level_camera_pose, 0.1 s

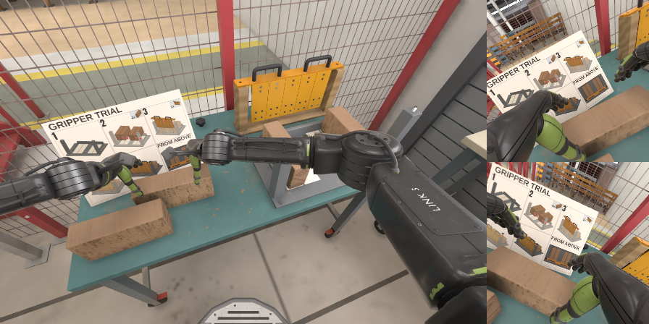R -155 522 418, -27 96 -1, -32 -8 94, 93, tips 15 -7 124, 21 101 125, 4 100 125, -13 101 121, -28 100 104. L -311 516 372, 22 96 15, 32 8 -94, 93, tips 15 7 124, 21 -100 126, 4 -101 126, -13 -101 122, -28 -100 104. Base. Head 0 50. Camera 682, 0 77 64, 100 0 0
R461631355473596499468492594093t500500500i500500500m500500500r500500500l500500500 L422629343522596515532508406093t500500500i500500500m500500500r500500500l500500500 B500500500 E500500

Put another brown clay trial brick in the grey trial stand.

R461634355474596498467492594093i500499500l499500500 L423632343522596515532508406092
